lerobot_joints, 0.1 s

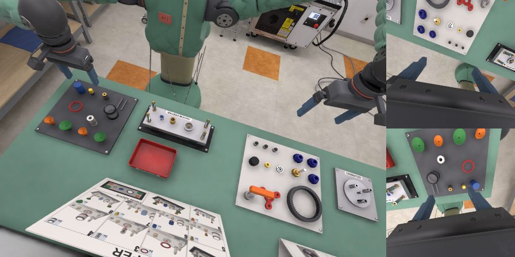R joints 103 53 -81 117 -74 103 -108, 646 -216 171, 0 -1 -100, -8 -100 1, 80. L joints -17 126 24 97 124 -89 20, 688 532 273, 0 0 -100, 0 -100 0, 110. Torso joints 480. Base. Camera 1011 139 678, -45 6 -89, -14 98 13
{"right_j1.pos": 103.4, "right_j2.pos": 52.5, "right_j3.pos": -81.3, "right_j4.pos": 117.2, "right_j5.pos": -73.8, "right_j6.pos": 103.3, "right_j7.pos": -108.4, "right_grip.pos": 73, "left_j1.pos": -17.0, "left_j2.pos": 125.7, "left_j3.pos": 24.4, "left_j4.pos": 97.4, "left_j5.pos": 123.9, "left_j6.pos": -88.6, "left_j7.pos": 20.1, "left_grip.pos": 100, "t1.pos": 480.1, "forward.pos": 0.0, "left.pos": 0.0, "turn_left.pos": 0.0}

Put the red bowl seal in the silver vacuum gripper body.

{"right_j1.pos": 100.3, "right_j2.pos": 56.1, "right_j3.pos": -82.1, "right_j4.pos": 118.3, "right_j5.pos": -77.5, "right_j6.pos": 101.4, "right_j7.pos": -110.2, "right_grip.pos": 67, "left_j1.pos": -17.0, "left_j2.pos": 125.6, "left_j3.pos": 24.4, "left_j4.pos": 97.4, "left_j5.pos": 123.9, "left_j6.pos": -88.6, "left_j7.pos": 20.1, "left_grip.pos": 100, "t1.pos": 480.2, "forward.pos": 0.0, "left.pos": 0.0, "turn_left.pos": 0.0}
